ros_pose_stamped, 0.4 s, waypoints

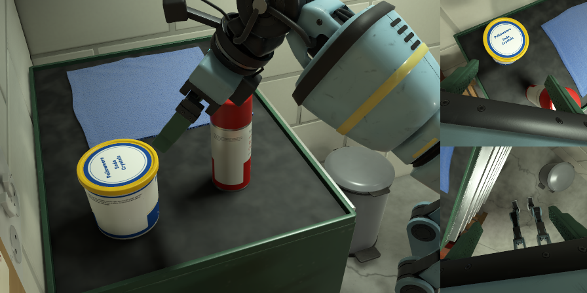R 430 36 225, 0 0 -100, 0 -100 0, 110. L 457 570 199, 57 6 -82, 10 -99 0, 110. Camera 186 1011 555, 35 -70 -62, -90 -43 -2
right_pose: {position: {x: 0.4302, y: 0.0365, z: 0.2249}, orientation: {x: -1.000, y: 0.000, z: 0.000, w: 0.000}}
right_gripper: {position: 0.1100}
left_pose: {position: {x: 0.4569, y: 0.5703, z: 0.1990}, orientation: {x: -0.952, y: -0.049, z: -0.303, w: 0.017}}
left_gripper: {position: 0.1100}

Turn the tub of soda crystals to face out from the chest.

right_pose: {position: {x: 0.4306, y: 0.0365, z: 0.2249}, orientation: {x: -1.000, y: 0.000, z: 0.000, w: 0.000}}
left_pose: {position: {x: 0.4504, y: 0.5649, z: 0.2082}, orientation: {x: -0.952, y: -0.050, z: -0.302, w: 0.015}}
